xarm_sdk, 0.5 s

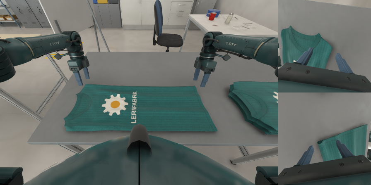R 539 -332 864, -31 0 -95, -95 1 31, 74. L 551 310 862, -31 0 -95, 95 -1 -31, 75. Base. Head 0 49. Camera 108 0 1261, 66 0 -75, 0 -100 0
right.set_servo_cartesian([539.4, -331.9, 864.2, 161.7, -0.1, -90.5])
right.set_gripper_position(575)
left.set_servo_cartesian([551.3, 310.0, 862.5, -162.2, 0.3, 89.7])
left.set_gripper_position(578)
base.move(0.0, 0.0, 0.0)
head.move(0.0, 48.7)

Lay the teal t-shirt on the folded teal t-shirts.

right.set_servo_cartesian([533.7, -333.9, 886.4, 165.2, -0.1, -90.5])
right.set_gripper_position(576)
left.set_servo_cartesian([545.2, 312.2, 885.9, -165.7, 0.3, 89.7])
base.move(-0.2, -0.1, 0.0)
